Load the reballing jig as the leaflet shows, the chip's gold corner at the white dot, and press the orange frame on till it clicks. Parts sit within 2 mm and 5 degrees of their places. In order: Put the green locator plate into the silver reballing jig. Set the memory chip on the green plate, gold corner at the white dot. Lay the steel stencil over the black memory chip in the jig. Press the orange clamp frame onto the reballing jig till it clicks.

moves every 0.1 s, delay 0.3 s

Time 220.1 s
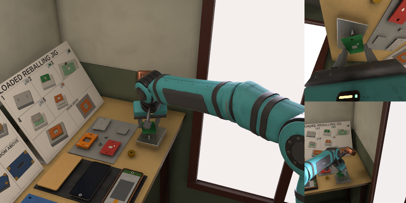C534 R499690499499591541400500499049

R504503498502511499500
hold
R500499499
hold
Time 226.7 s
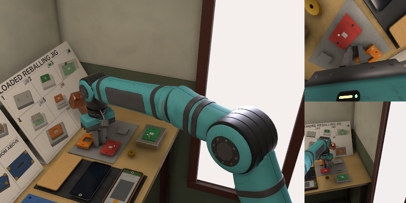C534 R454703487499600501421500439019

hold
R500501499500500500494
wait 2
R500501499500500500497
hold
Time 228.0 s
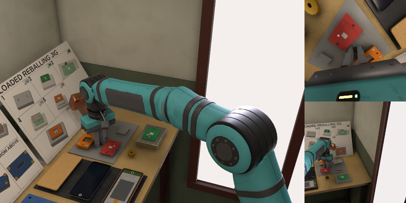C534 R454703487499600501421500438013

hold
R501491498500500500509
R503480499500499500500
R514468501500495500500
R529464504501490500500
R544471508500484500500
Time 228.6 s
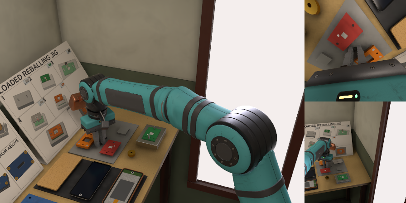C534 R454703487499600501421500438014

R553481509500481500500
R556491511500479500500
R556496510500479500500
R556498510500479500500
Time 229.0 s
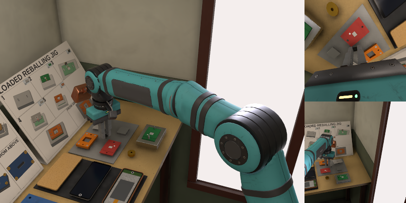C534 R464692489499600501429500429014

R557499510500479500500
R555500510500481500500
R551501509500484500500
R540504507500489499500
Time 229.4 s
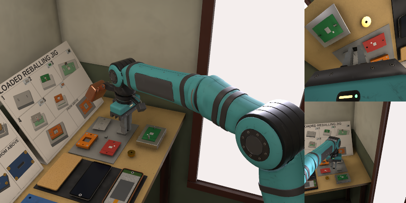C534 R482691493498600501449500414014

R527505504501493499500
R514505502
R506502500
R502499499500500500500
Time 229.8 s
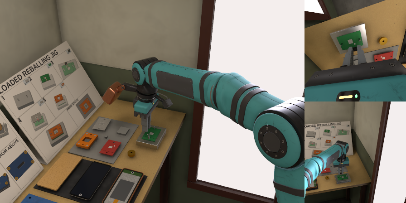C534 R499692496498600500465500406014

R501498499
hold
hold
hold
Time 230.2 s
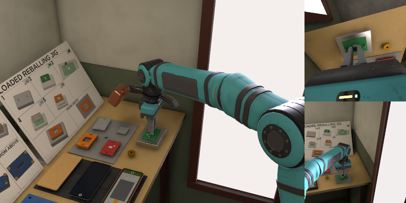C534 R501694497499600501467500406014

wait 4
R500502499
R500506499
R499509498
R499509498
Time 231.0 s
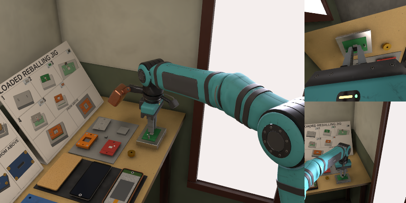C534 R501694497499600501467500406014

R500506498
hold
hold
hold
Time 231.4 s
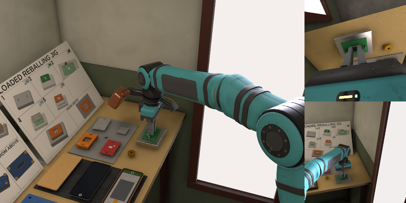C534 R501697497499600501467500406014

R500498499
R500497499
R500498499
R500499499
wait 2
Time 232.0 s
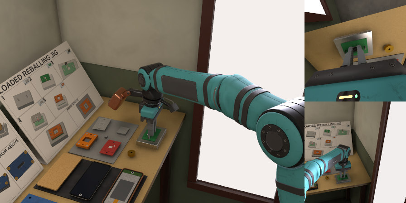C534 R501697497499600501467500406014

hold
R500498499500499500510
hold
hold
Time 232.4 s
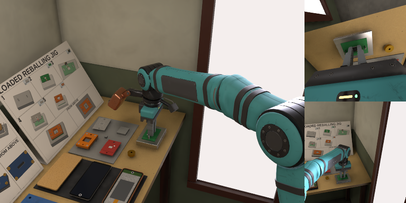C534 R501697497499600501467500406014

hold
R501499499501500501505
R501498499503500508500
R501497499505500515500
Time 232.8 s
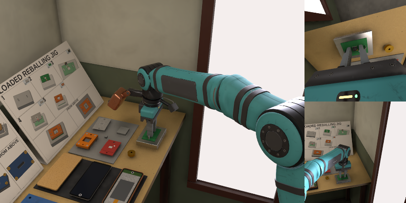C534 R501697497499600500468500405024

R501495499507500521500
R501495498508500523500
R500495498508500522500
R501495498508501521500
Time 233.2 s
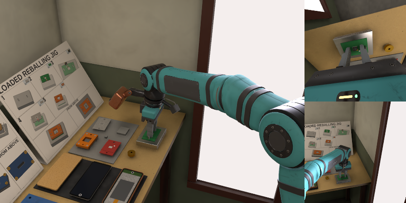C534 R501697497489599504468500405029

R501496499506501516500
R501497499504501511500
R500498499502500505500
hold
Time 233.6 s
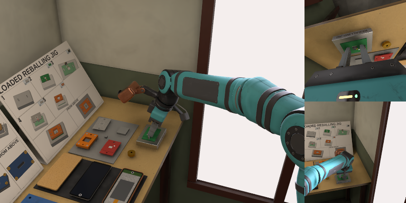C534 R501696497465593512467500405029

hold
hold
R498497500
R496497501500500500479
